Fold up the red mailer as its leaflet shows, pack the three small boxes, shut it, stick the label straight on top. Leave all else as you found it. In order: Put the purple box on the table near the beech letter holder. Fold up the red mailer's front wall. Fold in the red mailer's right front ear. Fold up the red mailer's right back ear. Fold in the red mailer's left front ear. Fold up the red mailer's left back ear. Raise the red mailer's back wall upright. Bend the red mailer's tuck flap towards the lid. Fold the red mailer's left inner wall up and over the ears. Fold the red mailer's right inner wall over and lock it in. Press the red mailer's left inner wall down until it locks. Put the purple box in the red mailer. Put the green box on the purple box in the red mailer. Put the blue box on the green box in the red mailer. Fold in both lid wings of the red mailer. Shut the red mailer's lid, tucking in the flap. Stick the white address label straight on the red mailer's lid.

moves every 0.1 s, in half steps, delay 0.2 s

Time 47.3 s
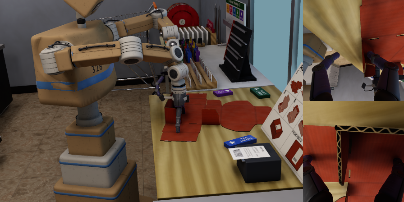C520 R522667635501600500519499598126t500398626i500602628e475578612 L509653690484587453595500467073t500545645i500455647e506574773

L461524479
L469518490
L480510494
L487506495t500499500
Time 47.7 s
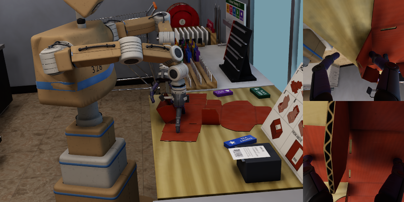C520 R522667635501600500519500598126t500399626i500603628e475578613 L502657684484587453595499467075t500548646i500455647e508577769

L496502496
L506494500
L515484508t500500501
L529472522
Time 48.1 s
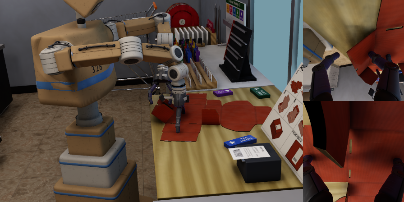C520 R522667635501600500519500598126t500399626i500603628e475578613 L501658684484587452595499468074t500546646i500455647e509577769

L537464540
L532466555t500499500e477472540
L525474565e474480551
L525482565498490504500e470496556
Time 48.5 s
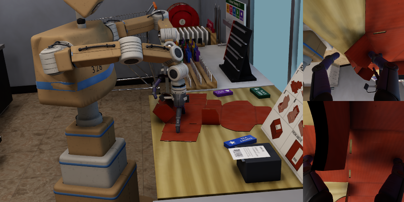C520 R522667635501600500519500598126t500399626i500603628e475578613 L508652692484586452594500467075t500547646i500455647e505573776

Ri500495504 L529488555495478513500e471508554
Rt500501501 L547490536492458524500e477514537
L564488519489442532500
L573490508486432535500
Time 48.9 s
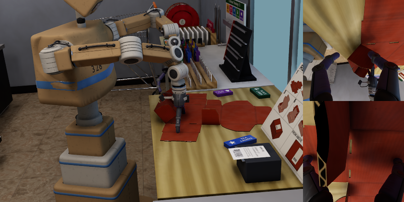C520 R522667635501600500519500598126t500399626i500603628e475578613 L515649703484583447598507483074t500546646i500455647e499574786

Rt500501501 L575490504486428538500
L573490503486428538500
L572492501483428538500
L568498500483430538500
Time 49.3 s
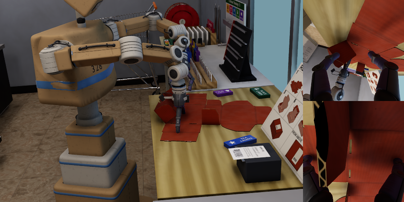C520 R522667635501600500519500598126t500398626i500603628e475578613 L531647704493574433589534529074t500546646i500455647e497579790

L568504497482430539500
L564506492482430539500
L563508491480430540500e502524496
Ri500494504 L561508492479430542500
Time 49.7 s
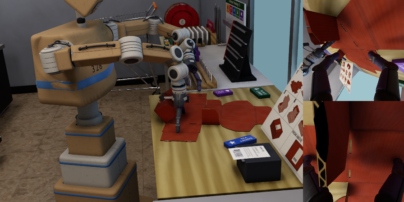C520 R522667635501600500519500598126t500398626i500603628e475578613 L545648703509566425553560559074t500546646i500455647e497585790

L561508492480432540500
L561510492482432539500
L557508491482434536500
Rt500502501 L544506492485448531500
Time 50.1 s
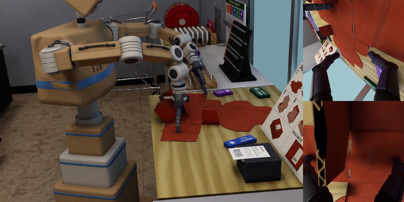C520 R522667635501600500519499598126t500398626i500602629e475578613 L559650702528561425501578563074t500546646i500455647e498590788

Ri500496503 L528502495489466521500
L513500496495482510500
hold
hold
